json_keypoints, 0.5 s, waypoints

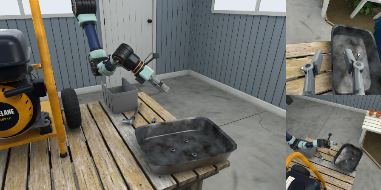R 539 205 211, 36 66 -66, 93 -16 34, 46. Base. Camera 1264 -236 563, -83 39 -41, 43 90 -1
{"arm": {"points": [496.1, 126.1, 290.4, 508.4, 210.5, 199.8, 569.7, 199.8, 222.2]}, "base": [0.0, 0.0, 0.000]}

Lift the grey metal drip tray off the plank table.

{"arm": {"points": [548.5, 166.3, 137.4, 560.8, 250.7, 46.8, 622.0, 240.0, 69.2]}}
